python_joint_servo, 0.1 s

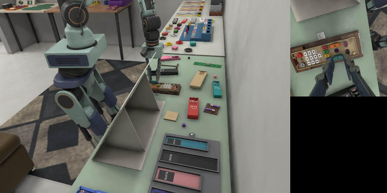R joints -34 41 -36 132 62 26 45, 378 7 56, 0 0 -100, -99 16 0, 27. Torso joints 418. Base. Camera 472 -951 588, -13 82 -56, 99 11 -6
arm.servo_j([-0.586, 0.722, -0.625, 2.300, 1.088, 0.449, 0.782])
arm.gripper.move(0.027)
torso.move(0.418)
base.move(0.000, 0.000, 0.000)

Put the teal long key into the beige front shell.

arm.servo_j([-0.583, 0.735, -0.616, 2.293, 1.096, 0.444, 0.782])
arm.gripper.move(0.022)
